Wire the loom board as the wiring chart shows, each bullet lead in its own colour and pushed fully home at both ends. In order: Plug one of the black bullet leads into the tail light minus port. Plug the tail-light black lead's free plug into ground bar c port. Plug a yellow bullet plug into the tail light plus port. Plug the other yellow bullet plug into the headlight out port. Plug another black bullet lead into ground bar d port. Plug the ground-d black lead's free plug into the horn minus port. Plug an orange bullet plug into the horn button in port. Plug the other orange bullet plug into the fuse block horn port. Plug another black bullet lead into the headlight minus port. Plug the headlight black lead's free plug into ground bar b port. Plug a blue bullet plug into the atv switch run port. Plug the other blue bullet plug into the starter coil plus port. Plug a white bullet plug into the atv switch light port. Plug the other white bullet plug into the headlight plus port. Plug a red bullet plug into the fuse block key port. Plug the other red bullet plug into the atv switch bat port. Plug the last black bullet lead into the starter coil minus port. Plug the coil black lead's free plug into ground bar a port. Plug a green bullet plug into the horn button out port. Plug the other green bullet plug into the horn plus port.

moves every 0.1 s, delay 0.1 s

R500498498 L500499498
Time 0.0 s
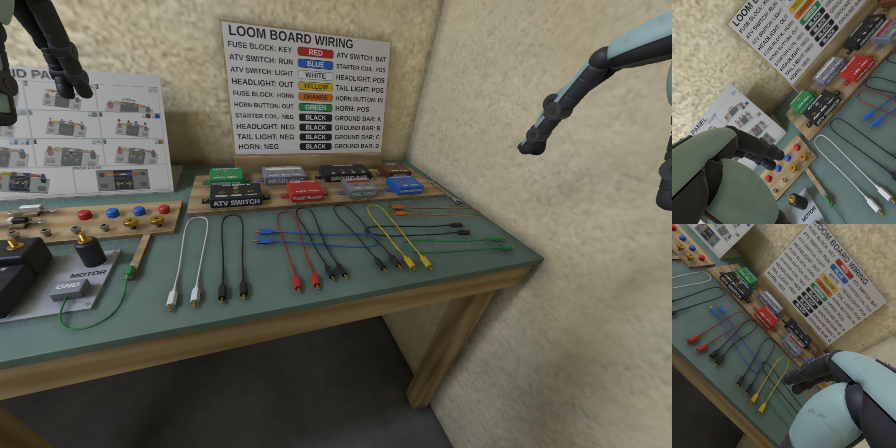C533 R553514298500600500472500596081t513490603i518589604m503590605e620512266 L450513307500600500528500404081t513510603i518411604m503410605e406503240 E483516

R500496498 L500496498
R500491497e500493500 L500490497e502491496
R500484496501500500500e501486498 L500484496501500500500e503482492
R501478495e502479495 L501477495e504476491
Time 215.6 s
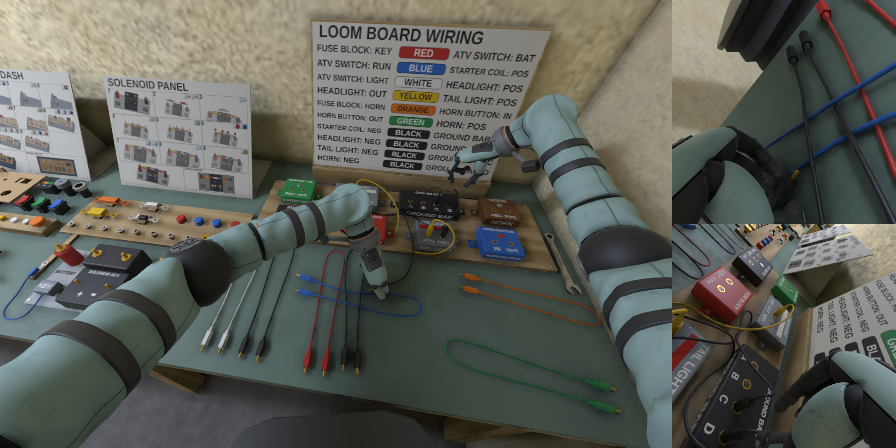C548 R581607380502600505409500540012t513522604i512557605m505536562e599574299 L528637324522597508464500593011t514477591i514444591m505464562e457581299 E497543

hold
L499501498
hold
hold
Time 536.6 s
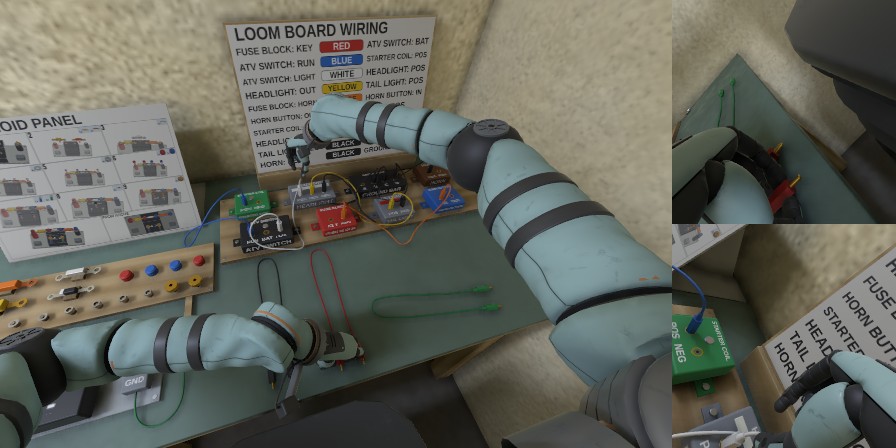C548 R483606391495600498429498570012t513522605i513557605m505537562e555551325 L510638286500600500404500471005t514473590i515448591m505464562e415593271 E484543

Lt500502500i500500501
Lt500500499i500501499m500500499
Lt501496497i501504497m500500497
Lt501493497i501507497
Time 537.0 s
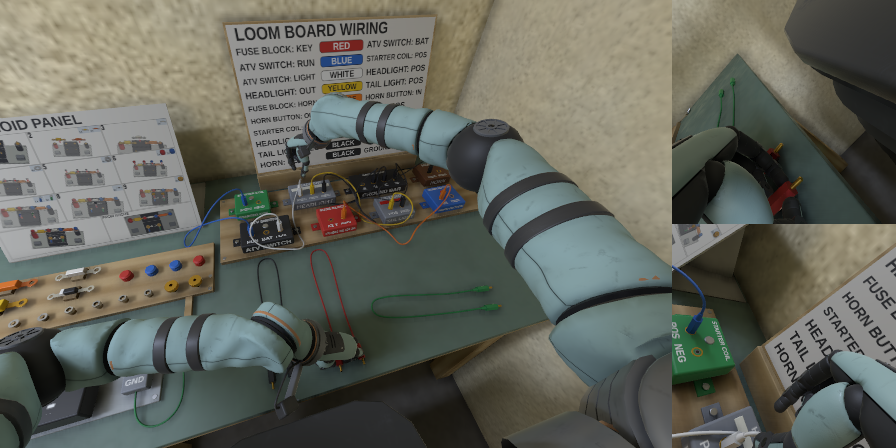C548 R483606391495600498429498570012t513522605i513557605m505537562e555551325 L509638286500600500404500471005t514474590i515449591m505464562e414593271 E484543

Li501506497m500500497
Lt501493498i501507498m500500497
hold
L500496499t501493497m500500497
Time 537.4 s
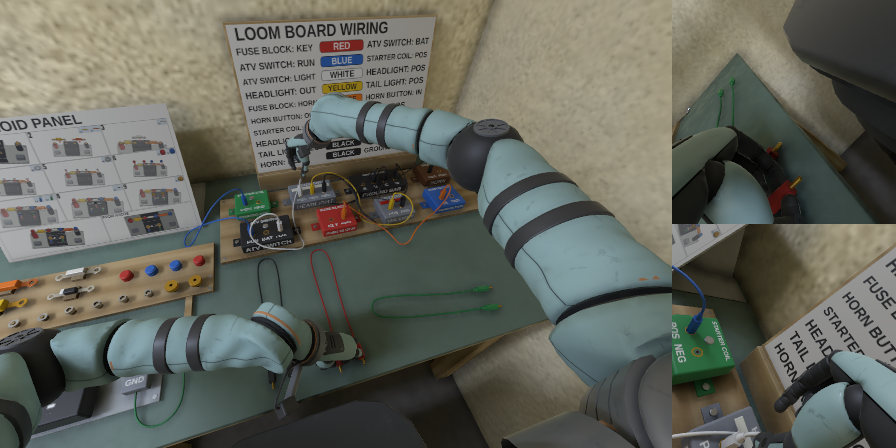C548 R483606391495600498429498570012t513522605i513557605m505537562e555551325 L509638286500600500404500471002t515472589i516452590m505464559e415593271 E484543

L500493499t501492497i501506498
L500490499t501491496i501507497m500500497
L500489499
hold
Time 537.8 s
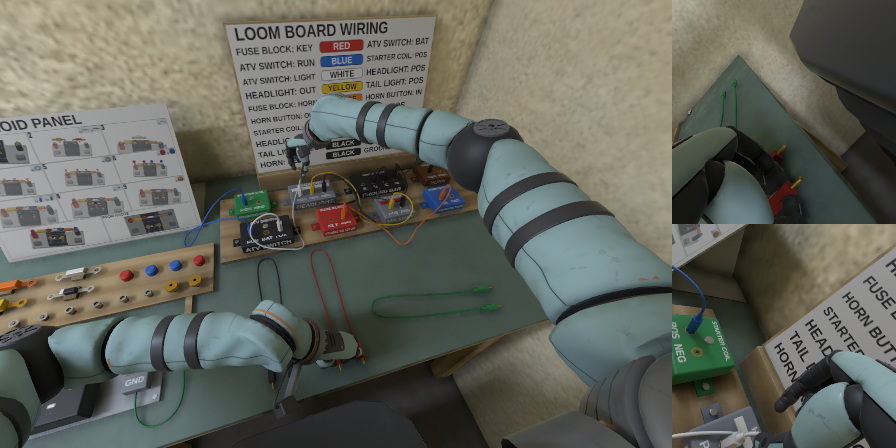C548 R483606391495600498429498570012t513522605i513557605m505537562e555551325 L509636286500600500404500471001t515472590i515452591m505464555e414592272 E484543

L500497499m500499498
hold
hold
R501492495498495504500 L498488502505504501500t501489495i502509496
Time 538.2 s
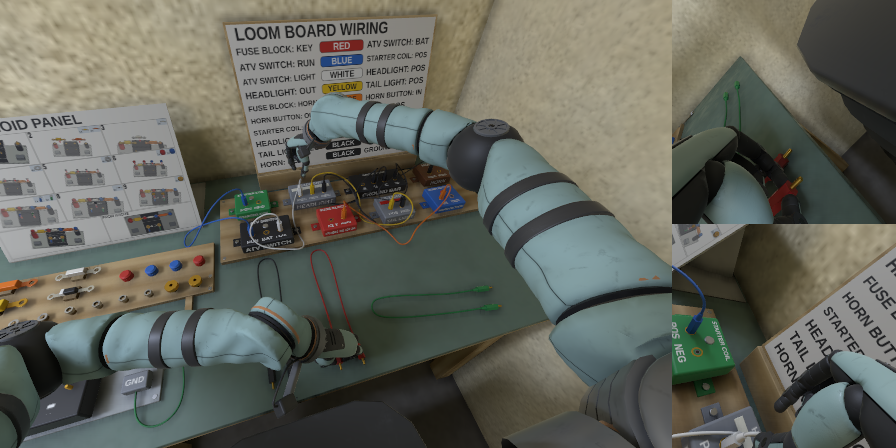C548 R483606391495600498429498570012t513522605i513557605m505537562e555551325 L509634286500600500404500471002t515472590i515452591m505463553e414591273 E484543

R502485490495489509500 L494477505510508502500t502483491i503514492m500500501
R503484482495487511500 L489474511512510504500t503481489i504516490
R503484475495487511500 L485475517514511504500t503481488i503517488
R503485469495487510500 L481477522514511504500m500500499
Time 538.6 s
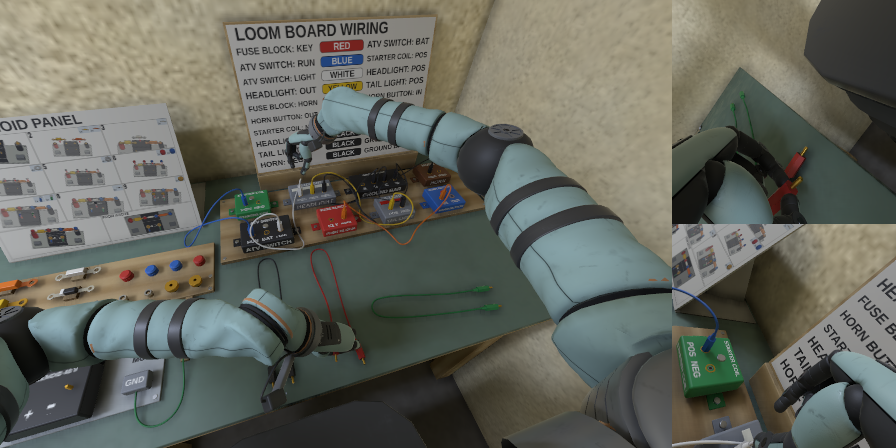C548 R483602386486599492421493561012t513522605i513557605m505537562e561553325 L507627290497599512402499481000t514470590i516452591m505463553e412584276 E484543

R503486463494487510500 L477478525514511505500t503482489
R503488458494487511500 L475479528514511504500
R503489455494486511500e525510494 L473481530514511504500e480480493
R502491454494486510500 L473483531514511505500
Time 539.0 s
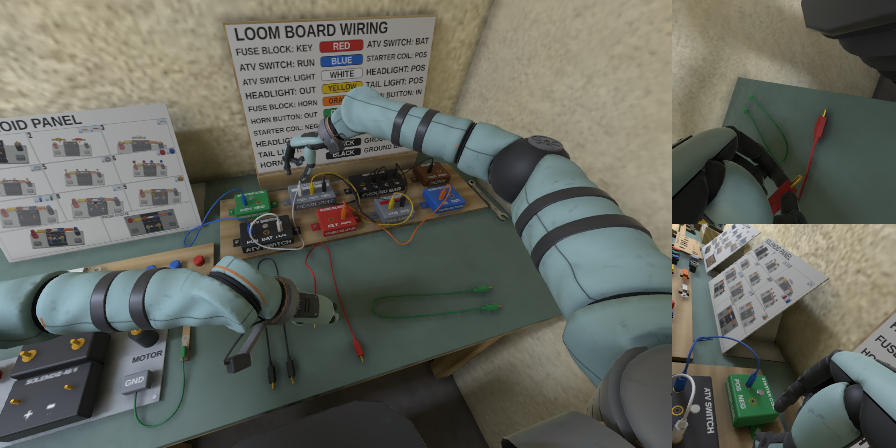C548 R484596371473594481412484545012t513522605i513557605m505537562e574556324 L497617302495594534400496497000t515470590i515452591m505463553e404572276 E484543

R501493453494486510500 L473484531514511505500
R500495453494486511500 L474487529514511504500
R500497455493487511500 L476489527514512504500
R499499459493487510500 L479491523515512504500
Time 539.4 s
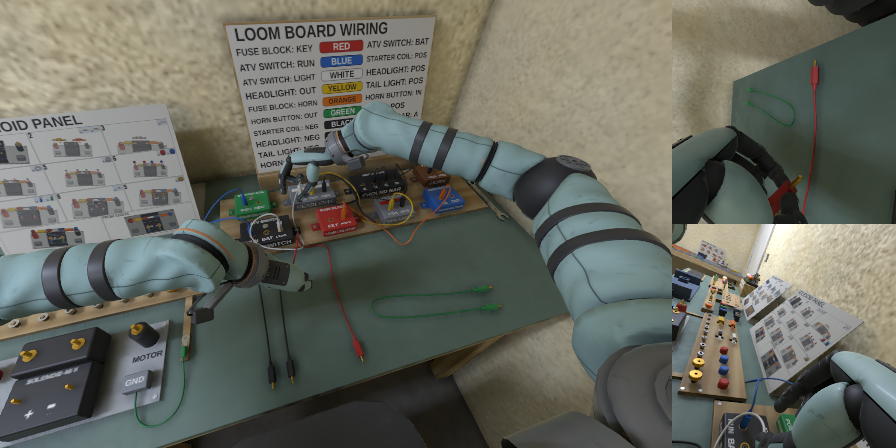C548 R485593351464587468408472528012t513522605i513557605m505537562e583562321 L485611316497584553402488513000t515470590i515452591m505463552e396565272 E484543

R498501462494487510500 L482494519515511505500
R496506466495488509500 L486498513514511505500
R495509472496491506500e497517496 L491500507513511504500
R496505482498495503500 L496500502509506502500
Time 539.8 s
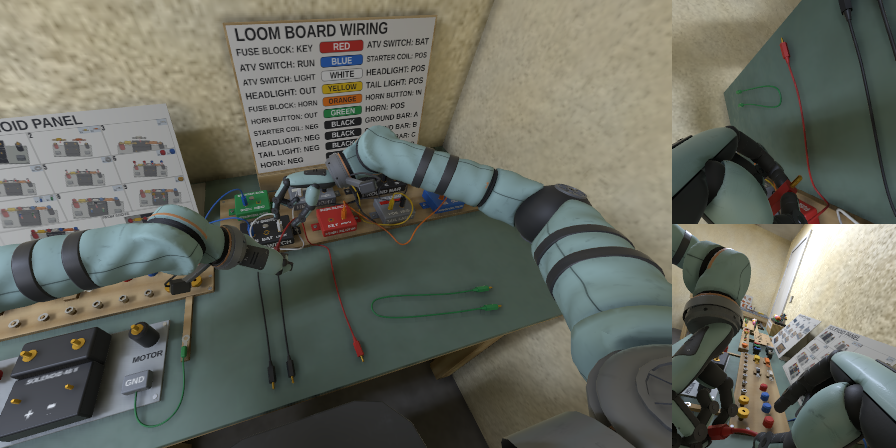C548 R484594335459578454409461514012t513522605i513557605m505537562e586572318 L478608326503571570406478526000t515470590i515452591m505463552e392563268 E484543

L499499499503502501500
hold
hold
hold
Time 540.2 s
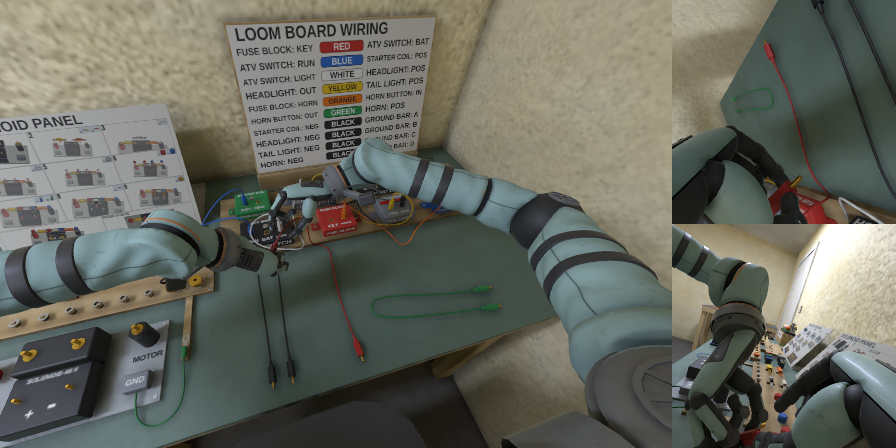C548 R483595331459576450410459511012t513522605i513557605m505537562e586574317 L476608327506566575408473530000t515470590i515452591m505463552e391564267 E484543

hold
R500499499
R499500499
hold
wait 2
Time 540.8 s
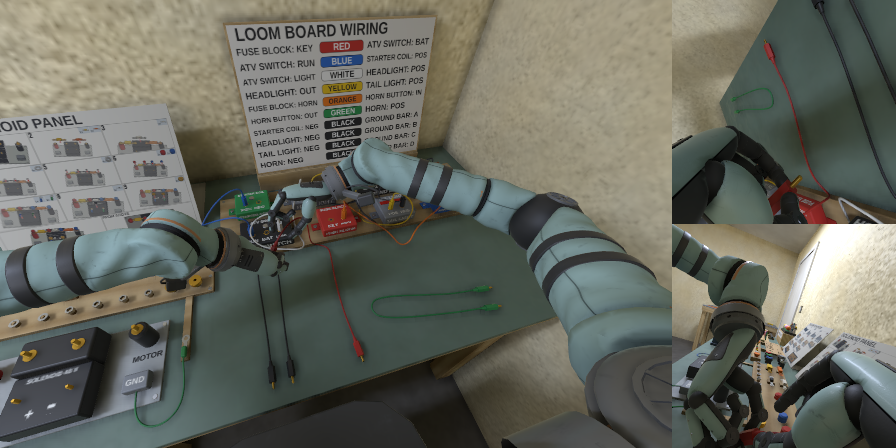C548 R482596331459576450410459511012t513522605i513557605m505537562e585574317 L477608327506566575408473530000t515470590i515452591m505463552e391564267 E484543

R497505497501498503500
R493512495502497506500e490523495
R492514494501498505500e489526493
R493512494e492517495
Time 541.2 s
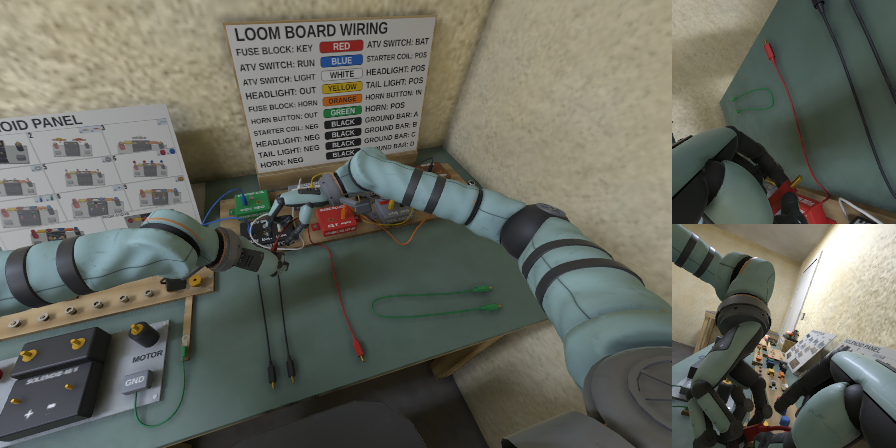C548 R480600330456575450412454508012t513522605i513557605m505537562e583578316 L477608327506566575408473530000t515470590i515452591m505463552e391564267 E484543

R495508494e494509498
R496505494
R498502496m500500501
hold
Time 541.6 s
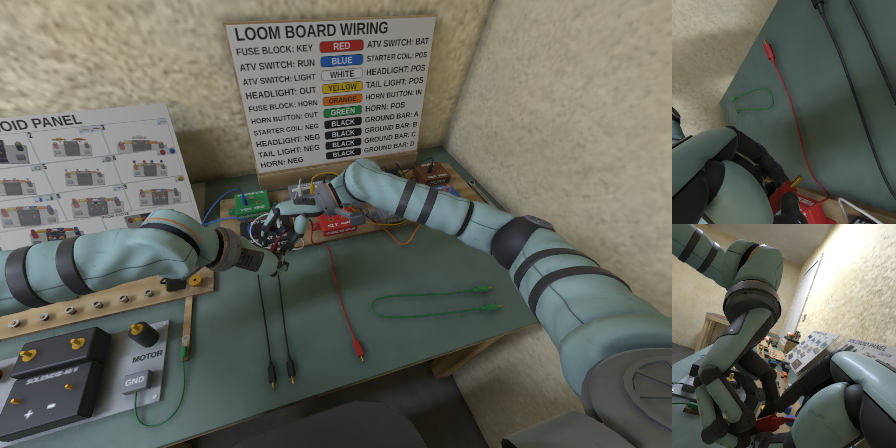C548 R478603328456575450412453508012t513522605i513557605m505537562e581584314 L477608326506566575408473530000t515470590i515452591m505463552e391564267 E484543

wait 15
Lt502483490i504518487
hold
hold
hold
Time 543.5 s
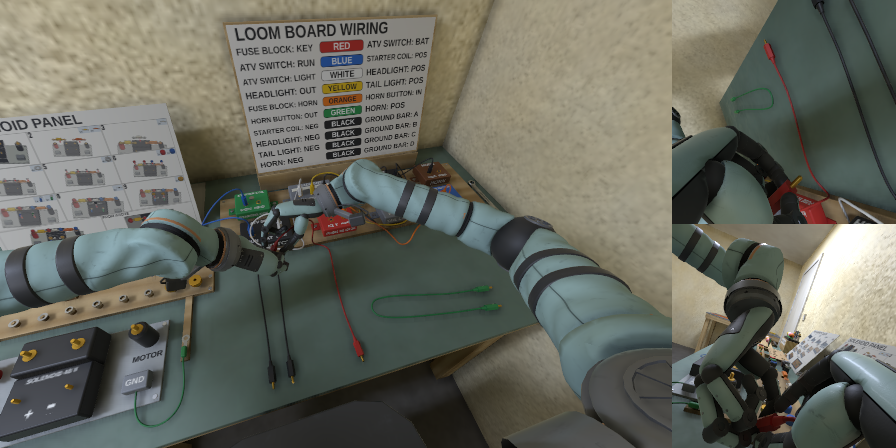C548 R478603328456575450412453508012t513522605i513557605m505537562e581584314 L477608327506566575408473530000t515470590i516452591m505463552e391564267 E484543

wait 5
Rm499499501
hold
hold
hold
hold
Rm500501500
hold
hold
hold
hold
Rm501500500
Rt500502500i500499500
R500499498t500505500i500496500
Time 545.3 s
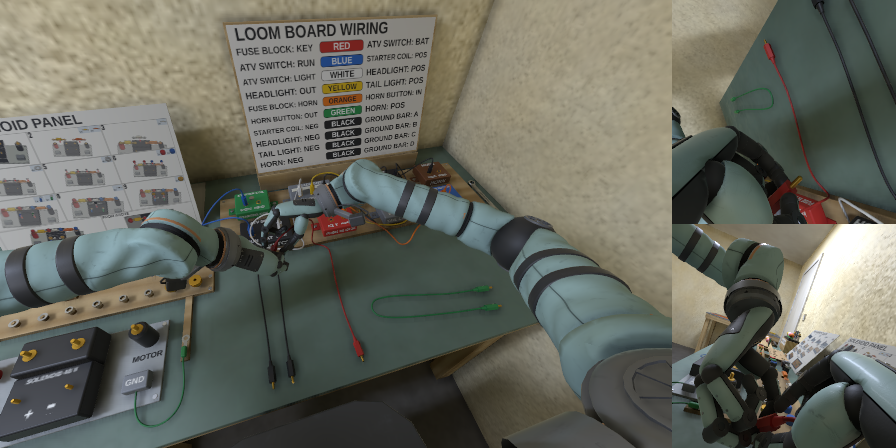C548 R478603328456575450412453508012t513522605i513557605m505537563e581584314 L477608327506566575408473530000t514470590i516452591m505463552e391564267 E484543

hold
Rt500505500i500496500
Rt499505500i500496500
Rt499505500i500496500
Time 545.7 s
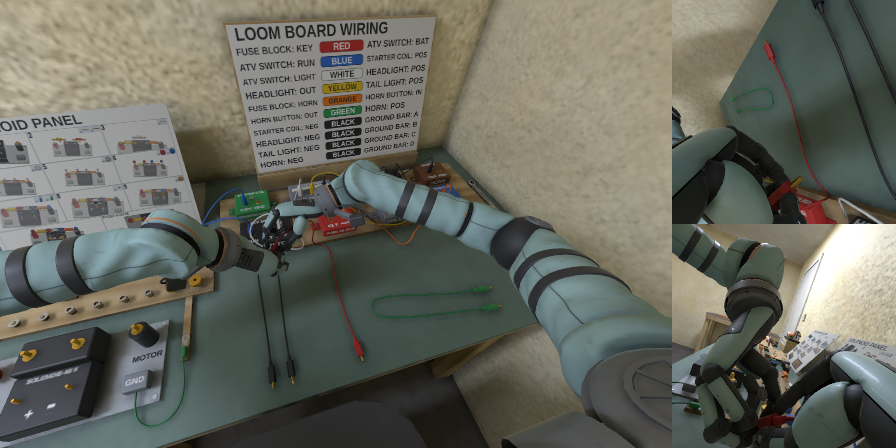C548 R478603327456575450412453508005t513527605i513553605m506537563e581584314 L477608327506566575408473530000t514470590i516452591m505463552e391564267 E484543

Rt499505500i500496500
Rt500499499i501496500
Rt500504499i500498500
Rt501509497i501493498m500500498
Rt501514496i502489496m500500497
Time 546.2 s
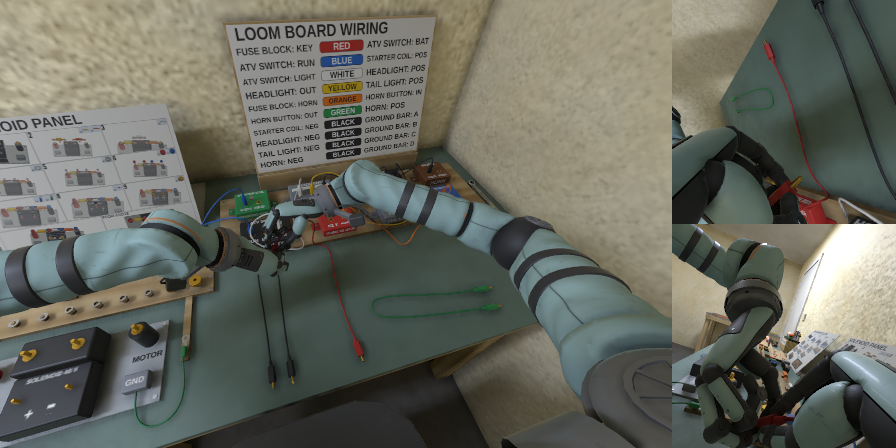C548 R478603327456575450412453508002t513528605i513550606m506537563e581584314 L477608327506566575408473530000t514470590i516452591m505463552e391564267 E484543

Rt501515495i502487495
Rm500500497
Rm500500497
hold
Rm500500497
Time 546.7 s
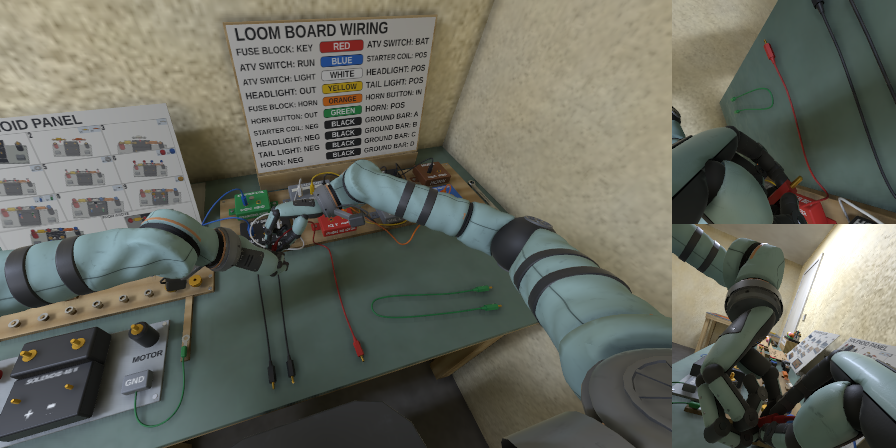C548 R478603327456575450412453508000t513530605i513549605m506537559e581584314 L477608327506566575408473530000t514470590i516452591m505463552e391564267 E484543

hold
hold
Rm500500497
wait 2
Rm500500498
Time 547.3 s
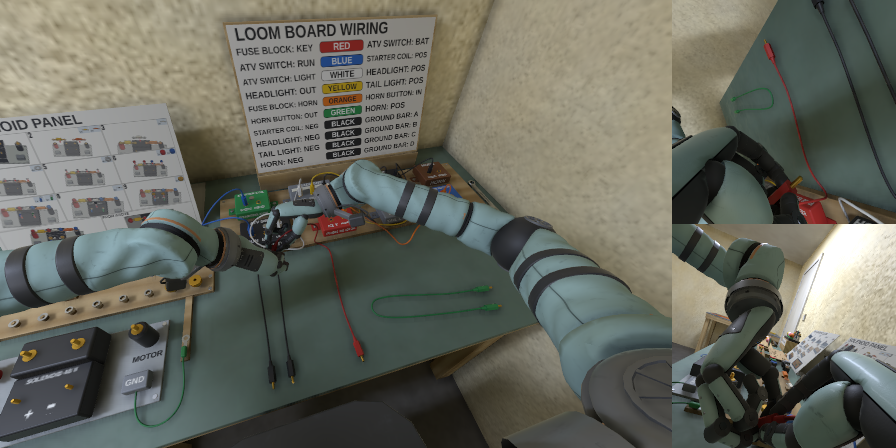C548 R478603327456575450412453508001t513530605i513549605m506537555e581584314 L477608327506566575408473530000t514470590i516452591m505463552e391564267 E484543

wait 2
Lt501490495i502511493
Lt500499500i500501500
Lt500501500i500499500
Lt500501500i499498500
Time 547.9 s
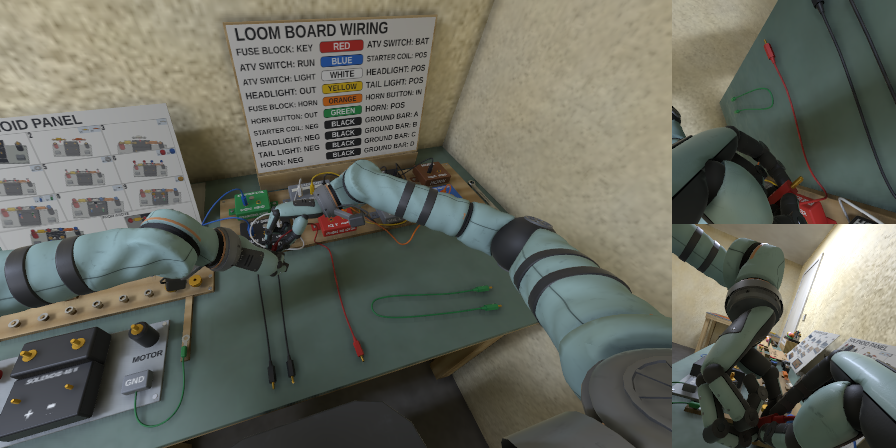C548 R478604327456575450412453508001t513530605i513549605m506538554e581584314 L476608327506566575408474530001t514471590i517452591m505463552e391564267 E484543

Lt500501499i499498499
Lt500502499i499498499
Lt500507500i499493500m500501503
Lt500508500m500500505
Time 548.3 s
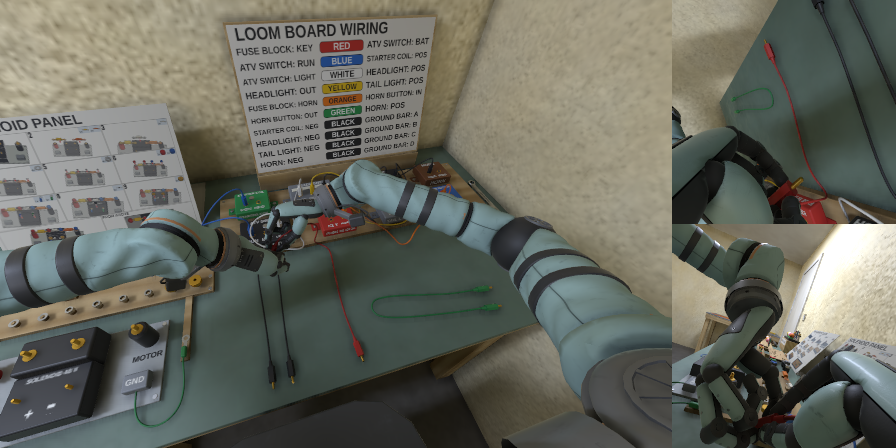C548 R478603327456575450412453508001t513530605i513549605m506538554e581584314 L476608327506566575408473530005t514473590i515449591m505463552e391564267 E484543

Lt500505501m500499506
Lt500501500i500499500m500500505
Lm500500505
Lt500499500m500501504
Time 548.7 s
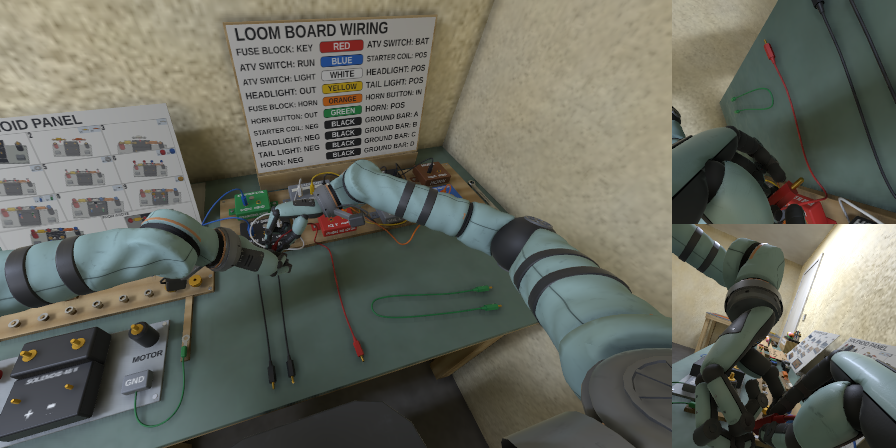C548 R478603327456575450412453508001t513530605i513549605m506538554e581584314 L477608327506566575408473530014t514479590i515443592m505463558e391564267 E484543

hold
hold
R502495501502501499500 L499498496
R505487506504502496500 L495497490
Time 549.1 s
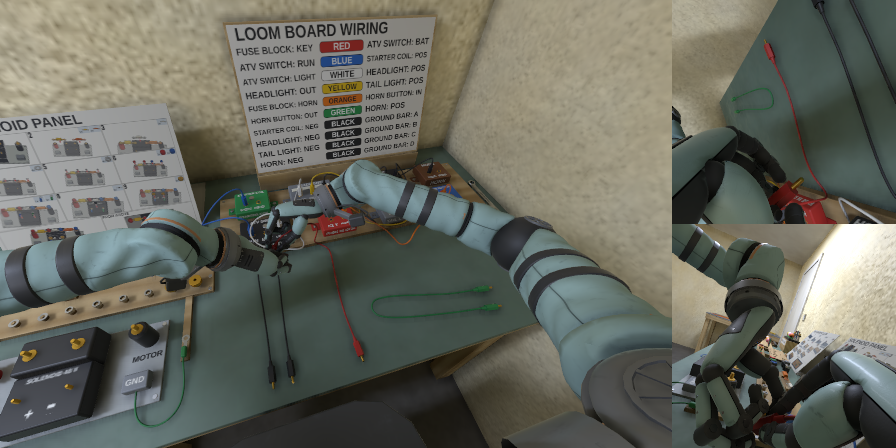C548 R478603327456575450412453508001t513530605i513549605m506538554e581584314 L476608326506566575408474530012t514478590i515443591m505464562e391564267 E484543

R509481511506503493500 L487494484
R513481516509505491500 L477490481
R515483521512506489500 L467486482
R517487524512507488500 L460482487
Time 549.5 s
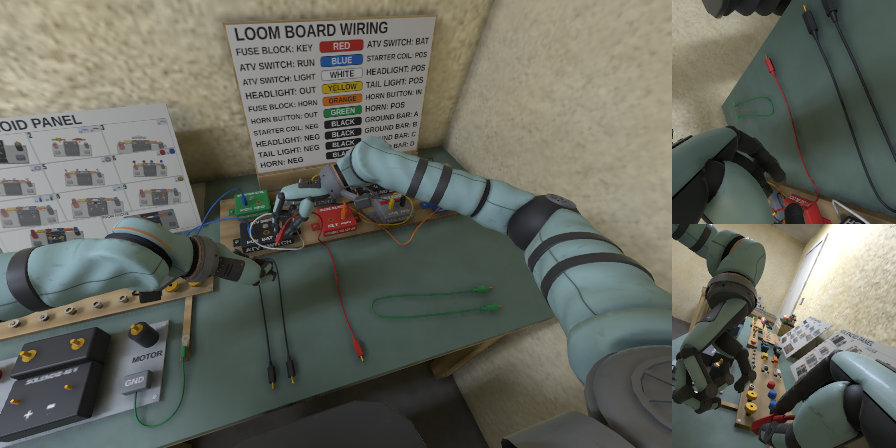C548 R483597334462584462408463509001t513530605i513549605m506538554e585575317 L469605320506566575408473530012t514478590i515443591m505464562e385561260 E484543

R519491527512507488500 L457479494
R520495529512506488500 L456478500
R520499530512506488500 L465481502
R520504530513507487500 L483489501
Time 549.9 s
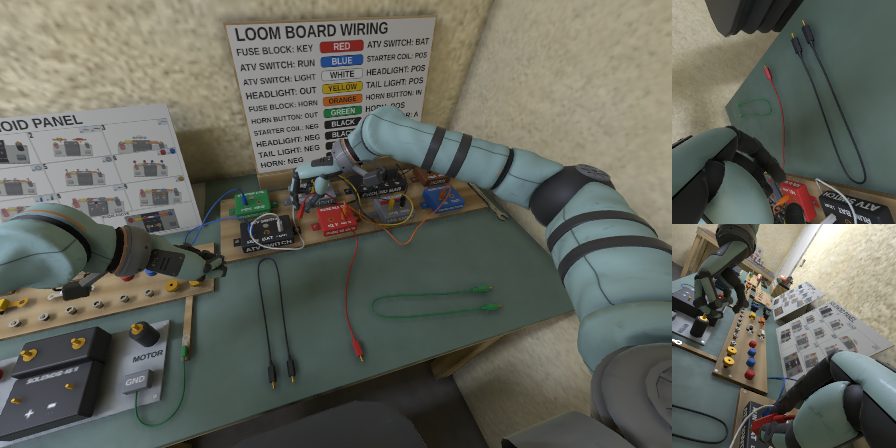C548 R492595348476595481403478513001t513530605i513549605m506537553e588563319 L450597318506566575408474530012t514478590i515443591m505464562e377550246 E484543

R519509528513507487500 L496497500
R518513526512507488500
R516518523511506489500e497492502
R514524519510506490500e497499501
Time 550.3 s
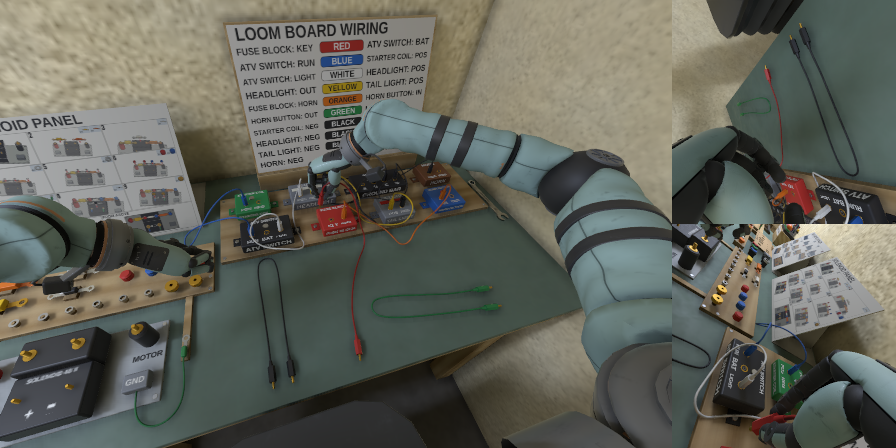C548 R500600361493600501402493520001t513530605i513549605m506537553e589557319 L448596318506566575408474530012t514478590i515443591m505464562e375548242 E484543

R511528515508504492500
R506530508504502496500
R503523504502501499500
R502511501
